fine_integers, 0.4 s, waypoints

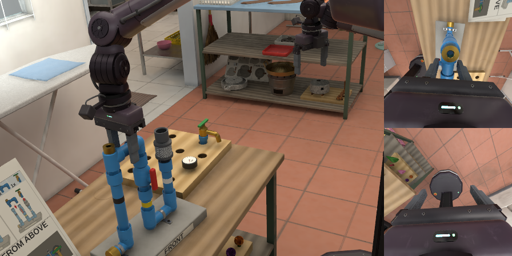R 371 -57 1015, 0 0 -100, 0 -100 0, 110. L 120 745 1073, -1 0 -100, 92 39 -1, 45. Base. Camera -760 1041 1588, 79 -42 -45, -51 -86 -8
37097,-5721,101456,31395,0,-36,11000,11978,74509,107280,-17276,-26124,150,4497,0,0,0

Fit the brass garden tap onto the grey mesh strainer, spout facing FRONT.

37103,-5706,101451,31405,1,-34,11000,12343,74050,111307,-17278,-26124,150,4497,0,-10,3
